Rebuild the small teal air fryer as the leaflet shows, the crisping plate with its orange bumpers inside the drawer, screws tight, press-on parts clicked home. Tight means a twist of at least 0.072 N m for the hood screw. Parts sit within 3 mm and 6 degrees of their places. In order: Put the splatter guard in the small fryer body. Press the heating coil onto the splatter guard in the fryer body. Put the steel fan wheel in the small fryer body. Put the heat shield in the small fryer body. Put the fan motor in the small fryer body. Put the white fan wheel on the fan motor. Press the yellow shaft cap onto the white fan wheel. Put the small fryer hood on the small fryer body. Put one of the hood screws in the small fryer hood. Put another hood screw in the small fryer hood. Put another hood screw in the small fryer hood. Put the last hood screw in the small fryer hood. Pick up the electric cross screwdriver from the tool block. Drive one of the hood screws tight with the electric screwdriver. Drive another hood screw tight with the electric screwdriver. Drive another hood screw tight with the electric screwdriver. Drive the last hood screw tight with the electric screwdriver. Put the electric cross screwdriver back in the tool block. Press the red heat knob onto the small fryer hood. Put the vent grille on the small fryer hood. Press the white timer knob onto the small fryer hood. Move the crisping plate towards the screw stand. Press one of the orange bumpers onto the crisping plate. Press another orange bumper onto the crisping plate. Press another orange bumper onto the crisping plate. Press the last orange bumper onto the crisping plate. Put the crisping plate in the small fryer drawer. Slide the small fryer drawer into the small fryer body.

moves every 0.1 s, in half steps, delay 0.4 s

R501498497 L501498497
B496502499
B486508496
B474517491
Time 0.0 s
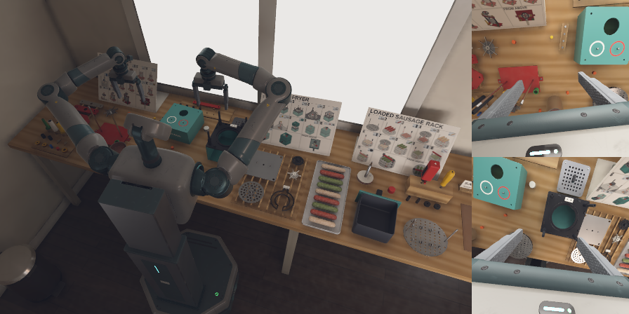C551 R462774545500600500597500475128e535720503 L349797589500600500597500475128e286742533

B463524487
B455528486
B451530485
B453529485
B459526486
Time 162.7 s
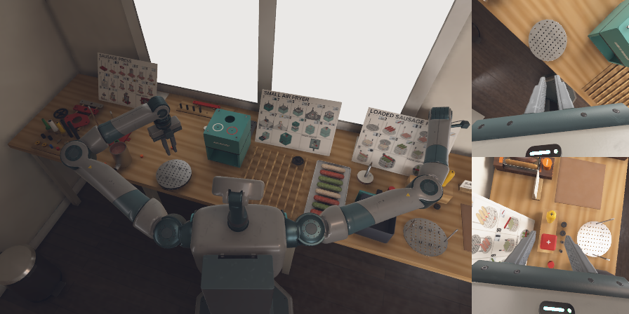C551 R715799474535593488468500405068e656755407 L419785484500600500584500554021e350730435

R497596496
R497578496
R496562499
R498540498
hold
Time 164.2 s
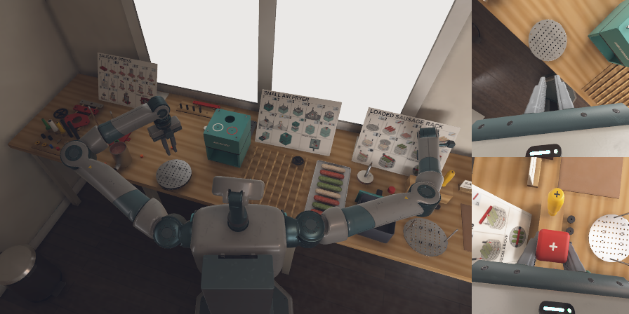C551 R715829475536593488466501406042e657764404 L419785484500600500584500554021e350730435

hold
R497474496
R497448496
R498412498
R496390499e496468515
R496390499e495468519
R496406499e495468521
R498440498
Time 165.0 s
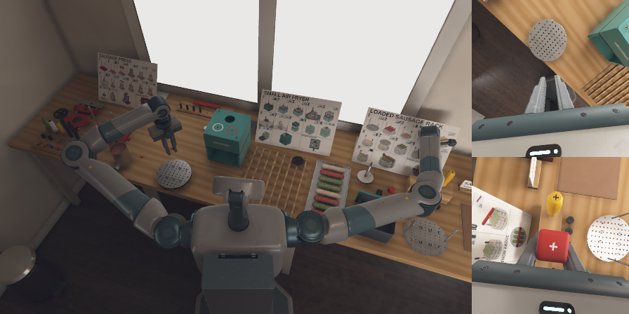C551 R715825474535593488466500406042e658763404 L419785484500600500584500554021e350730435

hold
hold
R497492496500500500500
hold
hold
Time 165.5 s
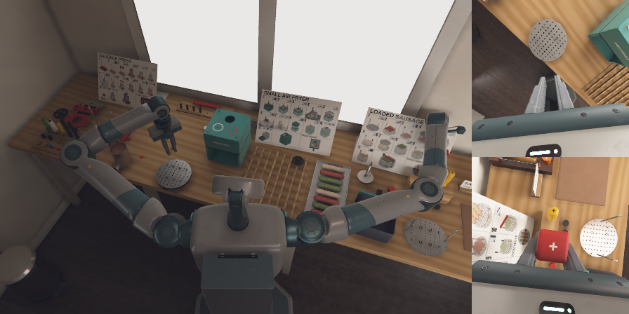C551 R715807475535593488466500406042e657758406 L419785484500600500584500554021e350729435

B501504500
B504514500
B509528499
B513541498
B515550498
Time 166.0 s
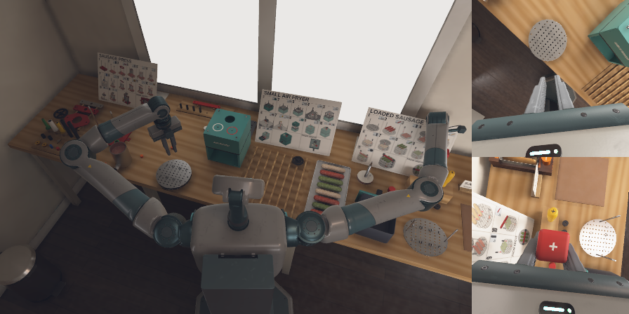C551 R715806474535593487466500406042e657757406 L419785484500600500584500554021e350729435

B517555498
B517555498
B515549498
B511539499
B508526500
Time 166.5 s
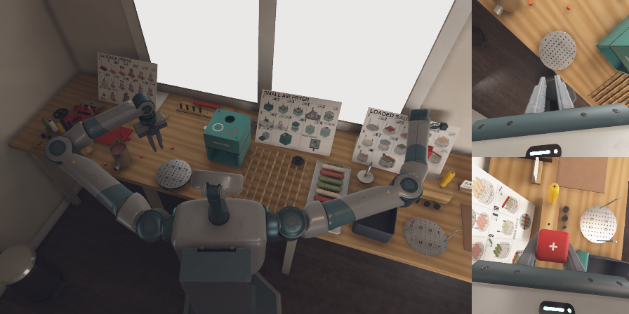C551 R699806479535593487466500406042e641757410 L403785490500600500584500554021e333730441

B504512500
R506502497
hold
hold
hold
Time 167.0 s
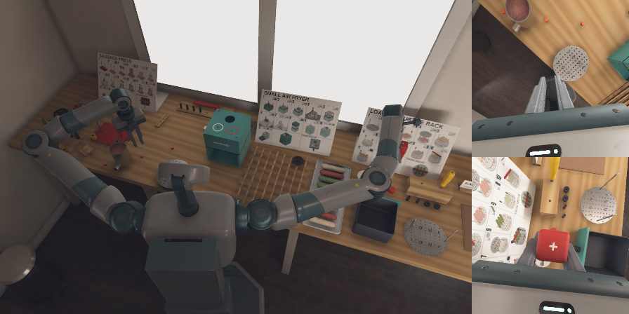C551 R675805485536593487465500406042e617757417 L378785498500600500585500553021e310729449

hold
hold
hold
hold
hold
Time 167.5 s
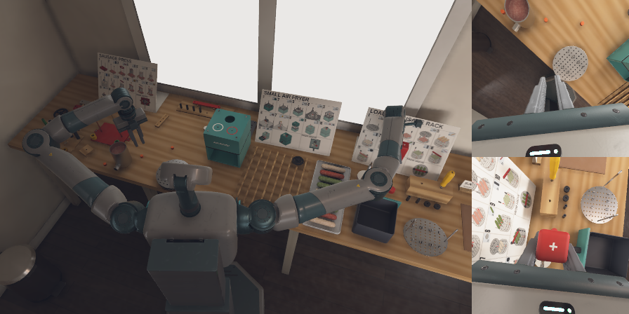C551 R676807485535593487465500406042e617757417 L380785498500600500585500553021e310729450

hold
hold
R492468499
R484442503500496500500
R466414514500492500500
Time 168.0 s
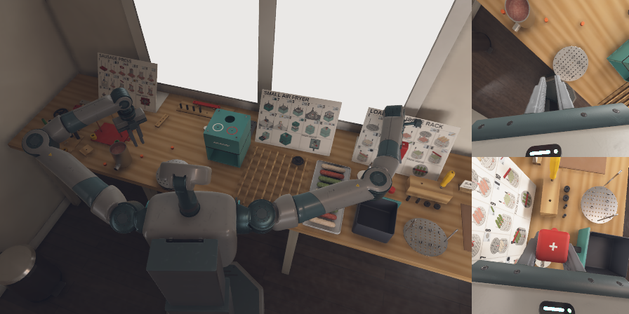C551 R676807485535593487465500406042e617757417 L380785498500600500585500553021e310729450

R445402521500486500500
R420404533500480500500
R403412540500474500500
R390424546500470500500
R382434549500470500500
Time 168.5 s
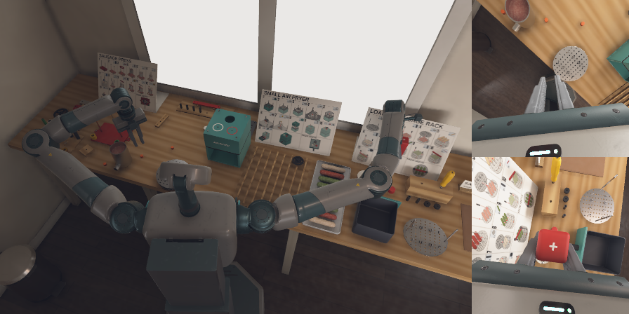C551 R674800486535593488467500406042e616756418 L380785498500600500585500553021e310729450

R377444552500468500500
R373450555498468500500
R371458555498466500500e483474535
R369462555500466502500e482470537
R369466555500466502500e480466538
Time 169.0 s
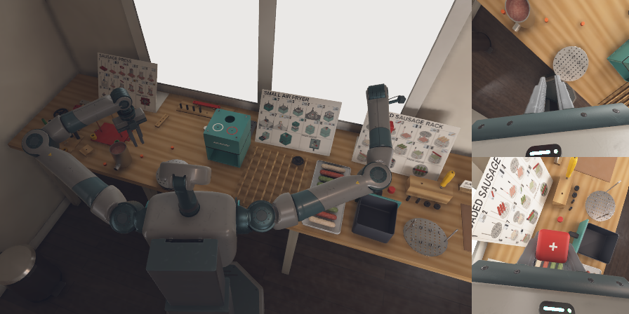C551 R655783495537593495484501401042e615751420 L379785498500600500585500553021e310729450

R367470556500466502500e476454538
R367474556500466502500e472448541
R365476556500464500500e468440540
R365478554500464500500e465448546
R365480554500464500500e461454551
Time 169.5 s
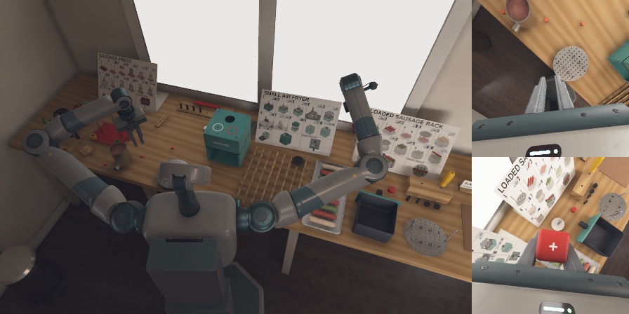C551 R627774508538593505511501401042e612746427 L379785498500600500585500553021e310729450

R365482556500466502500
R367484556500466502500
R365486556500466502500
R365488556500464502500
R365490556500464500500
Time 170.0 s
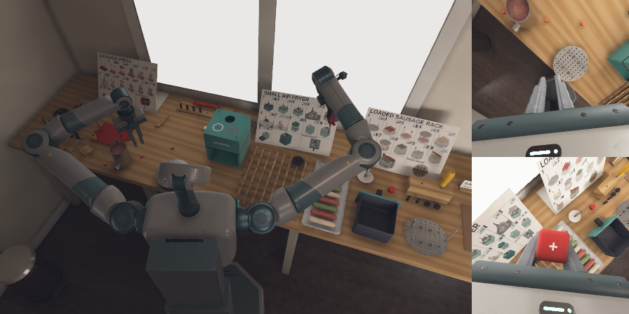C551 R599770520536592514535500406042e606736435 L379785498500600500585500553021e310729450

R367490556500464500500e442474566
R367492554500464500500e437474565
R367492554500466502500e433476565
R367492554500466502500e431482566
R365494554502466502500e427484566
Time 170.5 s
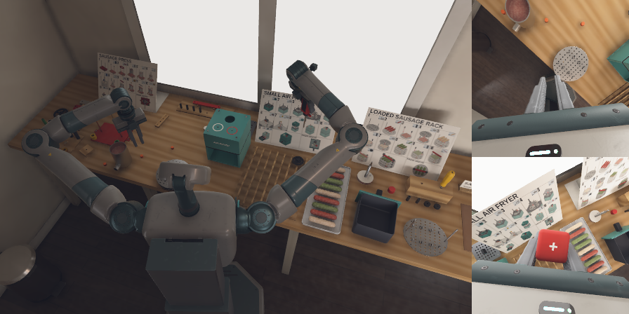C551 R572768533531593522557500418042e597730448 L379785498500600500585500553021e310729450

R367496556502464500500e423488565
R367496554502464500500e421490563
R367496554502464502500e419494562
R367498554500466502500e414496560
R369502553500466502500e410500559
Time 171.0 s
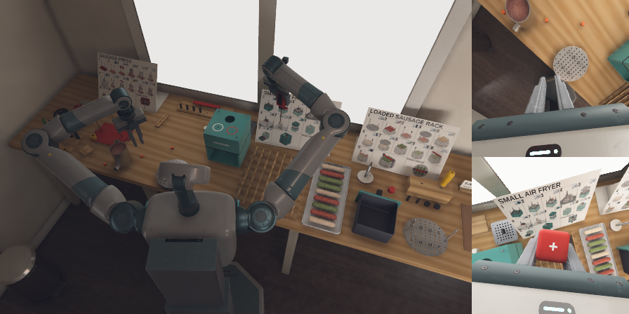C551 R544767545524593528576500435042e583725461 L379785498500600500585500553021e310729450

R374502550502466500500
R395504541502472500500
R424502528502480500500
R458500515
R483498505502494502500
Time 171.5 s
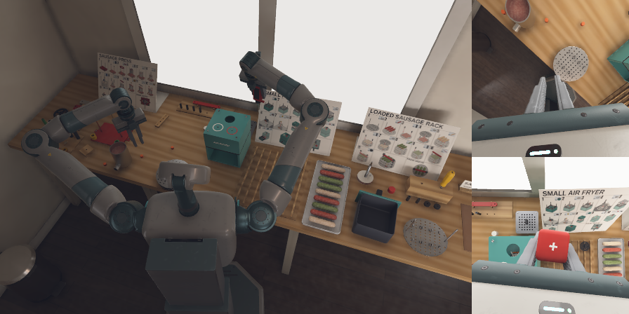C551 R516768557516593533590500456042e566723474 L379785498500600500585500553021e310729450

hold
hold
hold
hold
hold
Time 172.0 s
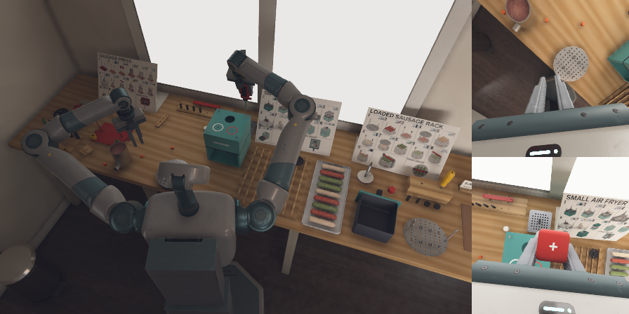C551 R503769562512593535594500467042e555724480 L379785498500600500585500553021e310729449

hold
R505496495
hold
hold
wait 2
R501508494
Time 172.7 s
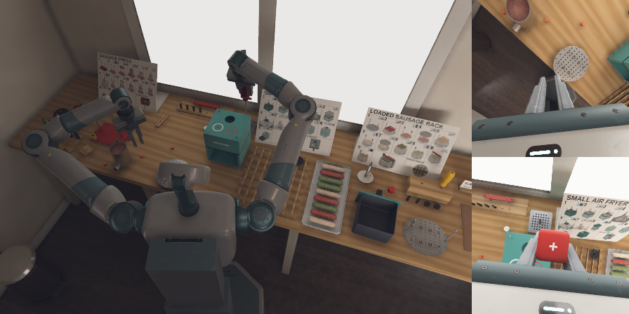C551 R503769562512593536594501467042e556724480 L379785498500600500585500553021e310729449

R500518490498500498500
R500524490
R500522490
R501518494
R501514494
R501512496
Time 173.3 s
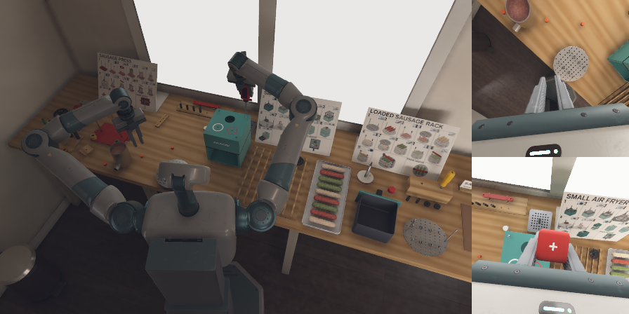C551 R503771561512593535594500467042e557725480 L379785498500600500585500553021e310729449

R501512496
R502514498
R502516498
R502518498
hold
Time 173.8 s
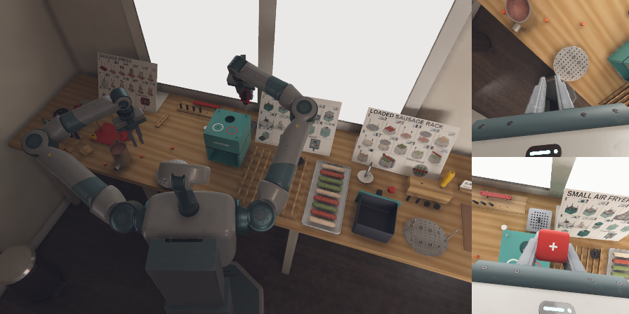C551 R503774561512592536594500467042e557726480 L379785498500600500585500553021e310729450

R504520497
hold
R504522499
R504524499
hold
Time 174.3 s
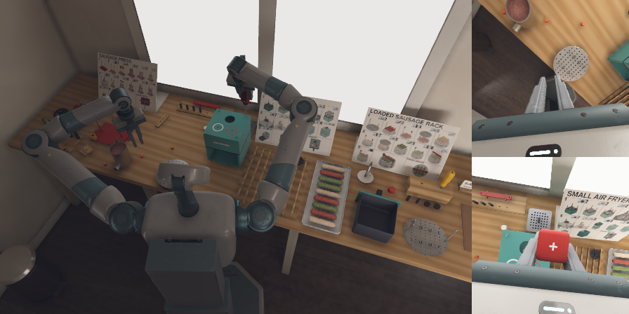C551 R503774560513592536594500467042e557726480 L379785498500600500585500553021e310729450

hold
hold
hold
hold
hold
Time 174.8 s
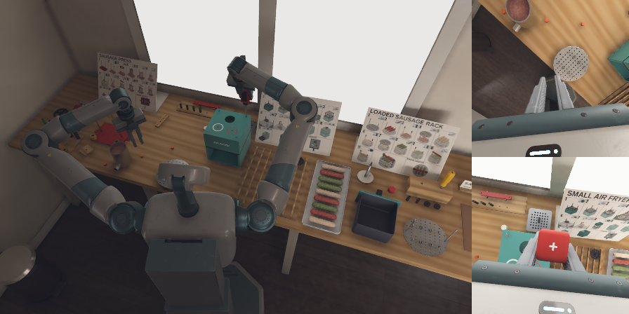C551 R503774560513592536594500467042e557727480 L379785498500600500585500553021e310729450

hold
hold
hold
hold
hold
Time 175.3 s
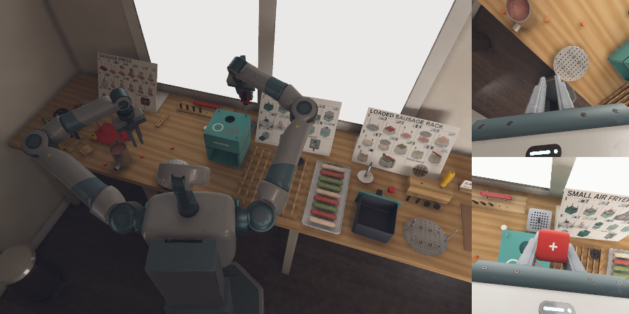C551 R503775560513592536594500467042e557727480 L379785498500600500585500553021e310729450

hold
hold
hold
hold
hold
